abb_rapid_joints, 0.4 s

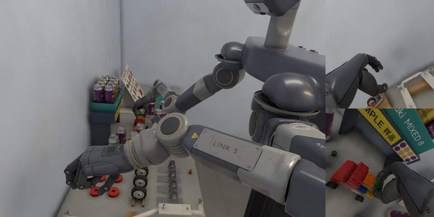R joints 34 49 54 51 -4 -69 -80, 456 -630 920, -2 -13 -99, 100 -7 -1, 25, tips 14 26 124, 23 65 126, 6 66 125, -11 43 56, -22 42 51. L joints 80 99 -93 125 41 -48 70, 492 270 1192, 37 0 -93, -93 0 -37, 41, tips 15 -19 124, 24 -75 126, 7 -75 126, -10 -40 66, -21 -39 60. Torso joints 716. Base. Camera 350 659 1568, -2 -91 -42, -100 -1 6
T_ROB_R: MoveAbsJ [34.0,49.1,54.1,51.5,-4.2,-69.2,-79.6], vmax, fine, tool0;
T_ROB_R: g_MoveTo 25.1;
T_ROB_R: Set_thumb [14.2,25.6,123.8];
T_ROB_R: Set_index [23.4,65.4,125.8];
T_ROB_R: Set_middle [6.4,66.2,125.1];
T_ROB_R: Set_ring [-10.6,42.9,56.0];
T_ROB_R: Set_little [-22.1,41.8,50.7];
T_ROB_L: MoveAbsJ [80.4,98.8,-92.8,125.4,41.4,-47.8,69.7], vmax, fine, tool0;
T_ROB_L: g_MoveTo 41.4;
T_ROB_L: Set_thumb [15.0,-18.5,124.2];
T_ROB_L: Set_index [23.8,-75.1,125.5];
T_ROB_L: Set_middle [6.5,-74.9,125.7];
T_ROB_L: Set_ring [-9.7,-40.2,65.7];
T_ROB_L: Set_little [-21.2,-38.7,59.6];
Set_torso [715.9];
Set_base [0.0,0.0,0.0];

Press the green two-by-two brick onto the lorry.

T_ROB_R: MoveAbsJ [34.6,48.6,54.2,49.0,-4.2,-67.7,-79.7], vmax, fine, tool0;
T_ROB_R: g_MoveTo 10.3;
T_ROB_R: Set_thumb [18.7,62.0,108.2];
T_ROB_R: Set_index [20.8,45.0,118.6];
T_ROB_R: Set_middle [5.5,47.8,116.9];
T_ROB_R: Set_ring [-10.3,42.8,55.9];
T_ROB_R: Set_little [-21.4,41.0,51.4];
T_ROB_L: MoveAbsJ [79.8,98.9,-92.7,125.2,41.5,-48.2,69.8], vmax, fine, tool0;
T_ROB_L: g_MoveTo 41.9;
T_ROB_L: Set_thumb [15.1,-17.8,124.3];
T_ROB_L: Set_index [23.8,-75.0,125.5];
T_ROB_L: Set_middle [6.5,-74.8,125.8];
T_ROB_L: Set_ring [-9.7,-40.3,65.8];
T_ROB_L: Set_little [-20.9,-38.7,59.5];
